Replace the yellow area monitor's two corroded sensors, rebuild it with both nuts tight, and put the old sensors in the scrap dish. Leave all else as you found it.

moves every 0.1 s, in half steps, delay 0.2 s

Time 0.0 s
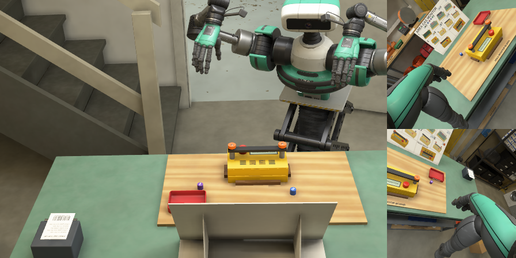C532 R501711698500600499454499411096t515488623i521606624m504606625r487607622l472604602e491710786 L610719676500600500546500589096t515512623i521394624m504394625r487393622l472396602e697711696

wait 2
Li501500500r500511501l500502501
Li502500500m501500500r500542494l502524507
Li502500500m502500500r502563467l506554496
Lr503549448l507560468
Ll505537455
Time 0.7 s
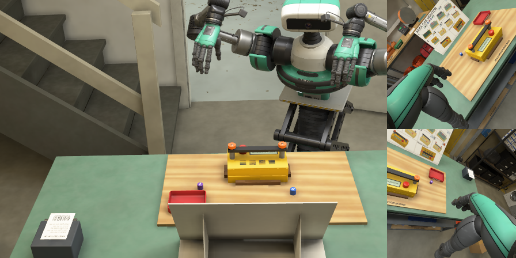C532 R501711698500600499454499411096t515488623i521606624m504606625r487607622l472604602e491710786 L610719676500600500546500589096t515512623i523395624m505394625r488439612l474425609e697711696

Ll501510466
Ll500500486
Lr500500498l500498495
Lr500499496l500499497
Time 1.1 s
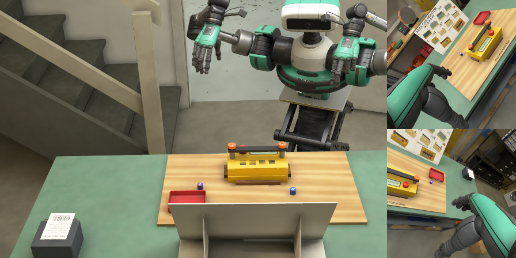C532 R501711698500600499454499411096t515488623i521606624m504606625r487607622l472604602e491710786 L610719676500600500546500589096t515512623i523394624m506394625r490460570l478462563e697711696

Ri501500500r500489501l500498501
Ri502500500m501500500r500458494l502476507 Lr500500498
Ri502500500m502500500r502437467l506446496 Lr500500499
Rm502500500r503451448l507440468
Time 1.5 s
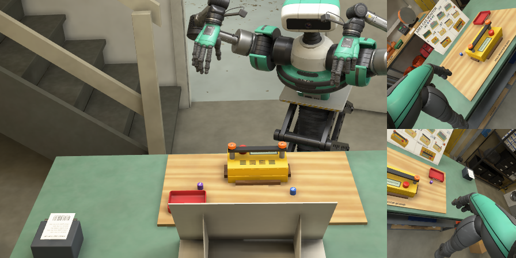C532 R501711698500600499454499411096t515488623i522605624m504606625r487588622l472597606e491710786 L610719676500600500546500589096t515512623i523394624m506394625r490460567l478461560e697711696

Rr502479458l505463455
Rl501490466
hold
Rr500500498l500502495
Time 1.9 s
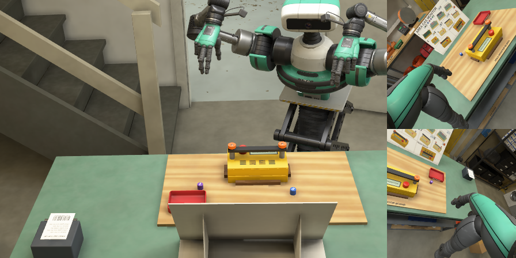C532 R501711698500600499454499411096t515488623i523606624m506606625r490540571l479538566e491710786 L610719676500600500546500589096t515512623i523394624m506394625r490460566l478461560e697711696

Rr500500498l500501497 B502497503
Rr500500498l501500498 B507490509
Rr500500498 L497500500 B513481518
Rr500500498 B520472526
